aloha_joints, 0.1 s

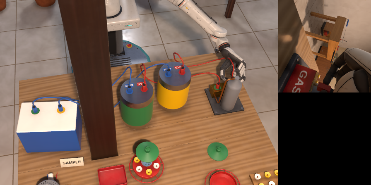R joints -52 68 54 -111 47 30, 758 570 96, 80 -45 -40, 50 87 1, 6, tips 23 47 155, 25 85 157, 9 64 89, -14 61 80, -31 60 72. Torso joints 459. Base. Camera 1821 -163 1563, -59 13 -79, 19 98 1
[-0.915, 1.185, 0.940, -1.938, 0.826, 0.532, 0.05, 0.023, 0.047, 0.155, 0.025, 0.085, 0.157, 0.009, 0.064, 0.089, -0.014, 0.061, 0.080, -0.031, 0.060, 0.072, 0.459, 0.000, 0.000, 0.000]

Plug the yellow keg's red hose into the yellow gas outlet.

[-0.915, 1.180, 0.945, -1.939, 0.826, 0.531, 0.07, 0.024, 0.045, 0.154, 0.025, 0.087, 0.156, 0.009, 0.064, 0.089, -0.014, 0.061, 0.080, -0.031, 0.060, 0.071, 0.459, 0.000, 0.000, 0.000]
